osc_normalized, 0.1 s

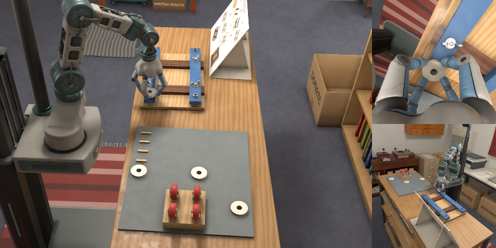R 344 295 79, 0 -1 -100, 97 -25 0, 52, tips 0 -35 157, 35 0 157, 0 36 158, -36 0 157. Base. Camera 514 -1280 1308, -1 75 -67, 100 3 2

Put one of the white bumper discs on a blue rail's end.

[0.004, 0.000, -0.012, 0.000, 0.000, 0.000, 0.53, 0.000, 0.000, 0.000, 0.000, 0.000, 0.000, 0.000, 0.000, 0.000, 0.000, 0.000, 0.000, 0.000, 0.000, 0.000]
